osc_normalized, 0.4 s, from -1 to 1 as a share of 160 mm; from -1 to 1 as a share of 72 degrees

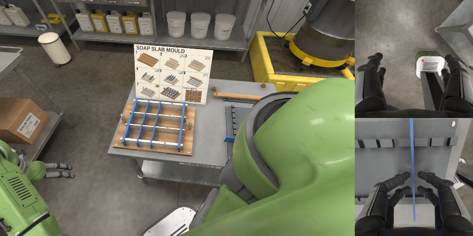R 198 -554 47, 0 0 -100, -77 64 0, 15, tips 18 -15 147, 18 16 147, -18 15 146, -18 -16 147. L 477 268 128, 0 0 -100, 0 -100 0, 126, tips 18 74 147, 18 -74 147, -18 -74 147, -18 74 147. Base. Head -33 55. Camera 92 -40 769, 48 -31 -82, -55 -84 0

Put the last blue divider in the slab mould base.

[0.000, 0.000, 0.000, 0.000, 0.000, 0.000, 0.95, 0.000, 0.043, 0.005, 0.000, -0.037, 0.000, 0.000, -0.028, 0.007, 0.000, 0.033, 0.000, 0.000, 0.000, 0.000, 0.000, 0.000, 0.000, -1.00, 0.000, 0.000, 0.000, 0.000, 0.000, 0.000, 0.000, 0.000, 0.000, 0.000, 0.000, 0.000, 0.000, 0.000, 0.000, 0.000, 0.000]
